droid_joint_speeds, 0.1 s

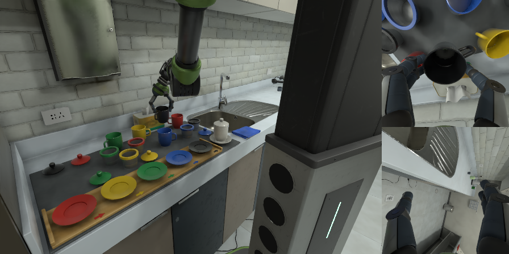R joints 35 -15 132 0 -98 0, 426 -457 253, 70 -48 -52, 43 -30 85, 126, tips 0 -75 146, 12 74 147, -12 74 147. L joints -11 28 71 -40 -99 -84, 651 180 161, 10 -2 -99, 2 100 -1, 67, tips 0 42 145, 12 -42 147, -12 -41 147. Torso joints 799. Base. Camera -343 418 482, 85 -35 -39, -39 -92 -1

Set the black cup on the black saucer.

[0.00, 0.00, 0.00, 0.00, 0.00, 0.00, 0.00, 0.000, 0.000, 0.000, 0.000, 0.000, 0.000, 0.000, 0.000, 0.000, -0.08, -0.57, 0.90, 0.42, -0.30, 1.51, 0.59, 0.000, 0.000, 0.000, 0.000, 0.000, 0.000, 0.000, 0.000, 0.000, 0.000, 0.000, 0.000, 0.00]
